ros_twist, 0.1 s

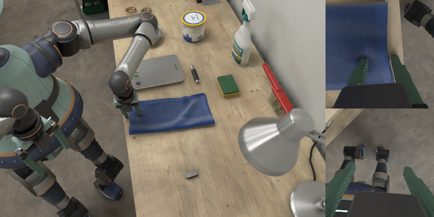R 315 -95 237, 0 0 -100, 0 -100 0, 80. L 283 240 17, -6 15 -99, -77 -64 -5, 37. Camera 786 -198 889, -38 48 -79, 83 56 -6

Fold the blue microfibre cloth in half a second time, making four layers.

right_twist: {linear: {x: 0.000, y: 0.000, z: 0.000}, angular: {x: 0.00, y: 0.00, z: 0.00}}
right_gripper: {position: 0.080}
left_twist: {linear: {x: 0.024, y: 0.023, z: -0.001}, angular: {x: -0.03, y: -0.01, z: -0.04}}
left_gripper: {position: 0.038}
